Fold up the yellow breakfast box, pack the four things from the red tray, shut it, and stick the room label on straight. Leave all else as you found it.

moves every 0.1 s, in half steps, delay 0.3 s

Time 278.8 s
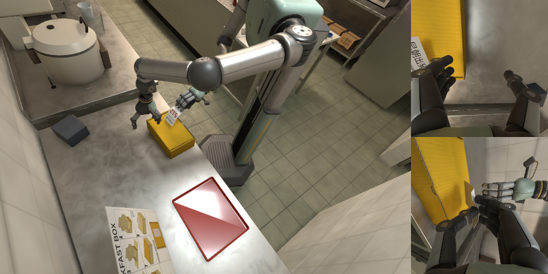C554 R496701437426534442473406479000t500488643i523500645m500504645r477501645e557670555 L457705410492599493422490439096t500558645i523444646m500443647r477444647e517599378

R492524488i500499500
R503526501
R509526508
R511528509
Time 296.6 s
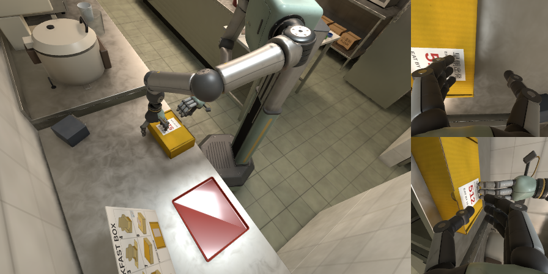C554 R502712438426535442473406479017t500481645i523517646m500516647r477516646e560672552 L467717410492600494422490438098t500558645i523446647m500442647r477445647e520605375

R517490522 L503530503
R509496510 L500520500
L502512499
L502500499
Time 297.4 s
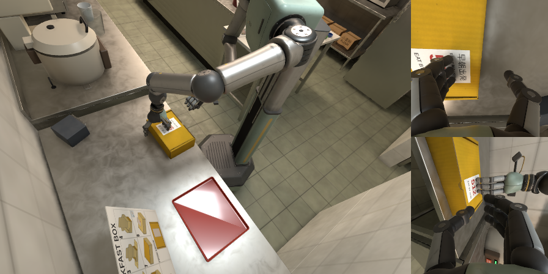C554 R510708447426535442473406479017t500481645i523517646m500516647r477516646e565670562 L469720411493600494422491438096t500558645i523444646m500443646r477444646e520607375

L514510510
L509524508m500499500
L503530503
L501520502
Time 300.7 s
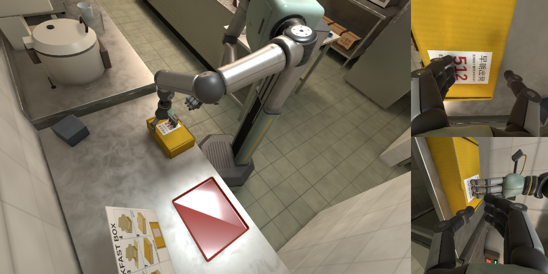C554 R511708447426534442473406479017t500481645i523517646m500516647r477516646e565670562 L477720418493600495422491438095t500558645i523444646m500444646r477444646e521608374

L516492510
L514510510r500499500
L509526508
L501530504
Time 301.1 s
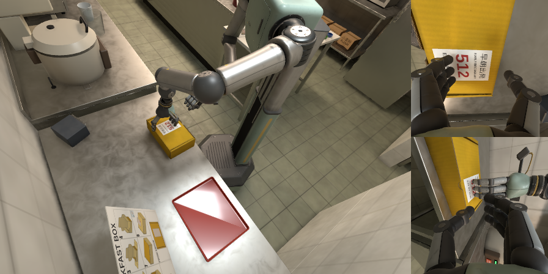C554 R510708447426534442473406479017t500481645i523517646m500516647r477516646e565670562 L478717418492599494422490438096t500558645i523444647m500444646r477445647e521606373

L501518502
L503514501r500501500
L503500501
L504486501497500503500
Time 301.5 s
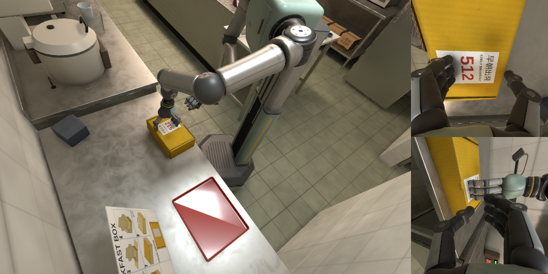C554 R510708447426534442473406479017t500481645i523517646m500516647r477516646e565670562 L480720420492600494422490438096t500558645i523444647m500444646r477443646e521608374

L508476504
L513474508
L516492510
L514512510
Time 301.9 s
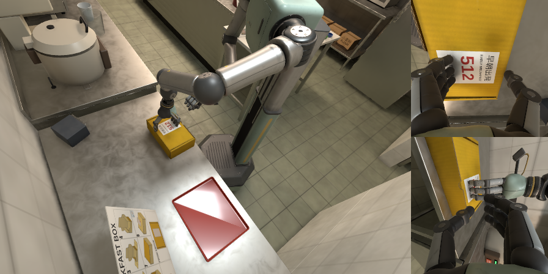C554 R510708447426535442473406479017t500481645i523517646m500516647r477516646e565670562 L480720420493600494422491438095t500558645i523444647m500444646r477444646e521608374

L508526506e496514514
L501530502e496512514
L501520502
hold
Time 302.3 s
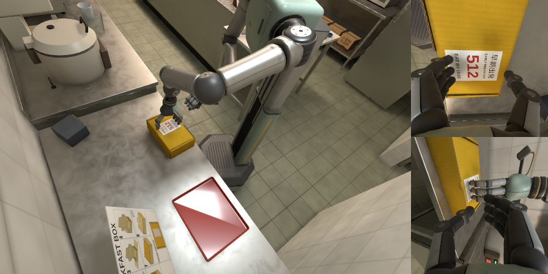C554 R511708447426534442473406479017t500481645i523517646m500516647r477516646e565670562 L482718422492599494422490438096t500558645i523444647m500444646r477444646e521608374

Lr500500501
L503514501
hold
Lm500499501
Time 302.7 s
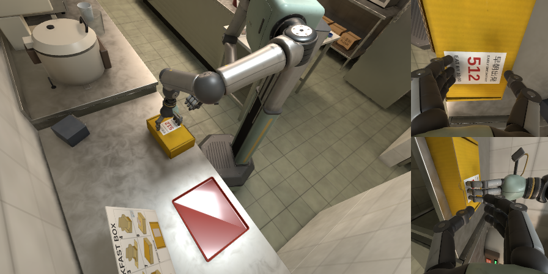C554 R511708447426534442473406479017t500481645i523517646m500516647r477516646e565669562 L482721422493600495421491439095t500558645i523444646m500444646r477444646e521608375

hold
L503506501
L504498501
L504480501
L505458496
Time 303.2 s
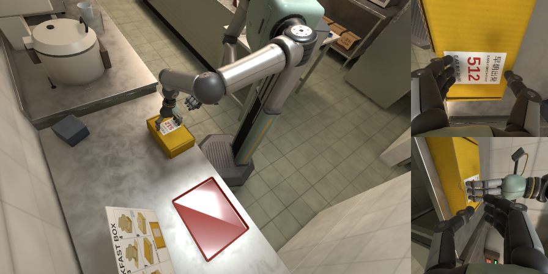C554 R511708447426534442473406479017t500481645i523517646m500516647r477516646e565669562 L482721422494600495421492439096t500558645i523444646m500444646r477444646e521608374

L508438491
L510428484m500501500
L510424478
L509428476
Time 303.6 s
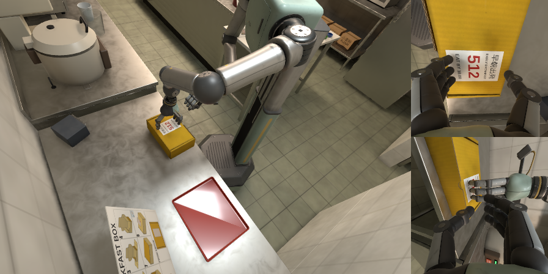C554 R510708447426535442473406479017t500481645i523517646m500516647r477516646e565670562 L482716422492600494422490439097t500558645i523444647m500443647r477444647e521606373

L507444483
L505466490
L503482497
hold
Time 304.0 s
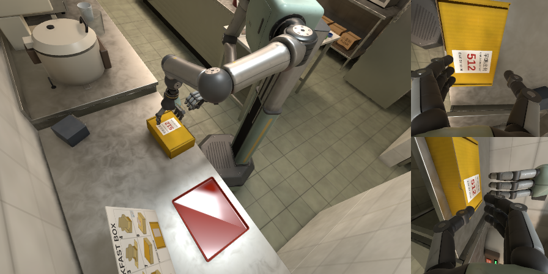C554 R510708447426534442473406479017t500481645i523517646m500516647r477516646e565669562 L484701417491599494422489438096t500558645i523444647m500444647r477444647e524597366

hold
hold
hold
hold
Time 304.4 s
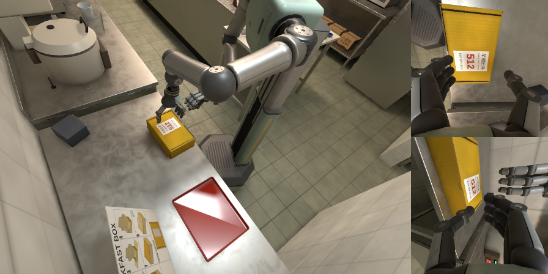C554 R510708447426534442473406479017t500481645i523517646m500516647r477516646e565670562 L485696416492599494422490439096t500558645i523444647m500444647r477444647e525594364

R500492508t500498500i500502500m500503499r500503500 L506492494
R497484518t500495500i500506500m500506499r500506500 L514484485e512486484
R494472529t500491500i500509500m500509500r500509500 L525470471e524478469
R491462538t500489500i500511500m500511500r500511500 L534460460e532464461
R490460543t500488500i500511500m500512500r500512500e491490526 L539458456e536452461
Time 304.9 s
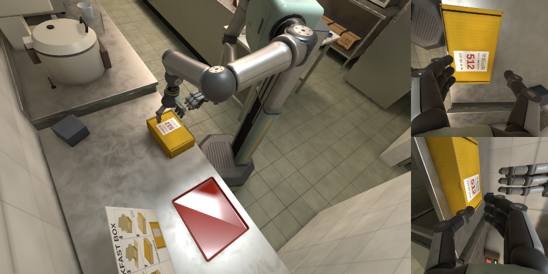C554 R510707448426534442473406479018t500481645i523517646m500517647r477517646e565669562 L485696415492599494422490439096t500558645i523444647m500444647r477444647e526594363

R490460541t500488500i500511500m500512500r500512500e486480542 L537460459e537462463
R492466534t500488500i500512500m500512500r500512500 L528468468
R494482521t500488500i500512500m500511500r500511500 L517482480
R497492511i500508500 L510492491
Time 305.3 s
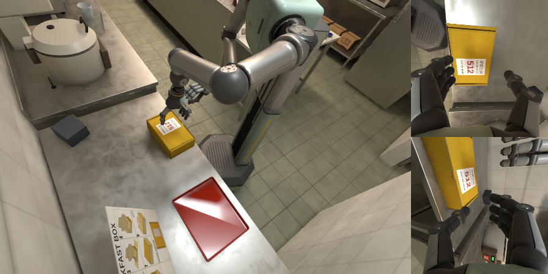C554 R508701454426535442473406479036t500472645i523527646m500526646r477526646e564666570 L490690408492599494422490438096t500558645i523444647m500444647r477444647e532586356

L503496497
hold
hold
hold
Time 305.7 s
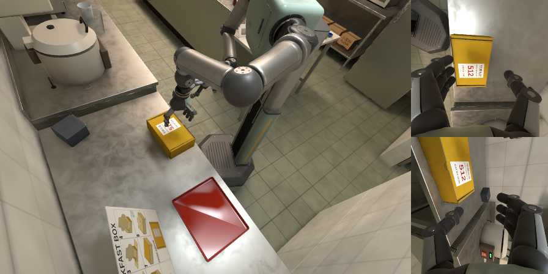C554 R507695460426535442473406479065t500458645i523541647m500541646r477541647e562663576 L496684402492599494422490439096t500558645i523444647m500444647r477444647e538583351

hold
hold
hold
R503498501
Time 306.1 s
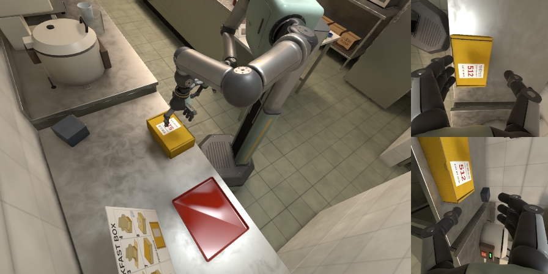C554 R507695460426534442473406479068t500456645i523542646m500542646r477542646e562663576 L496684402492599494422490439096t500558645i523444647m500444647r477444647e538583351

hold
hold
hold
hold
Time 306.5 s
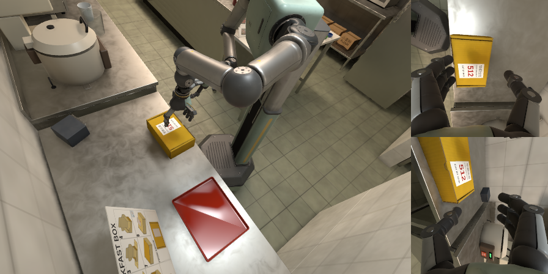C554 R507695460426534442473406479069t500456645i523542646m500542646r477542646e562663576 L496684402492599494422490438096t500558645i523444647m500444647r477444647e538583351

done
